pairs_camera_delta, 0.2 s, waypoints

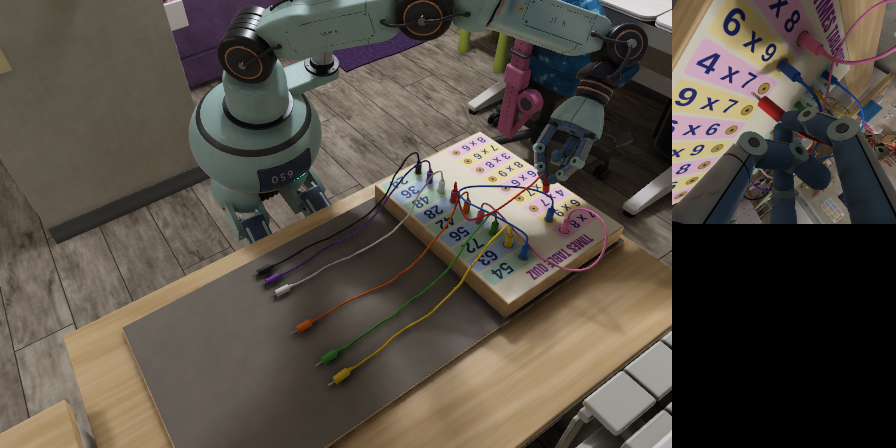R 395 -88 972, -41 90 17, -52 -8 -85, 11, tips 0 28 101, 6 3 144, -6 2 144. Base. Camera 780, -7 -69 -72

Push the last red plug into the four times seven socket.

position x=-10 y=+10 z=-6 rotation rx=-1.6 ry=-0.8 rz=+0.9 grip=-3 index index_x=-11 index_y=-2 index_z=-6 middle middle_x=+11 middle_y=-2 middle_z=-6 | base forward=+0 left=+0 turn_left=+0.0
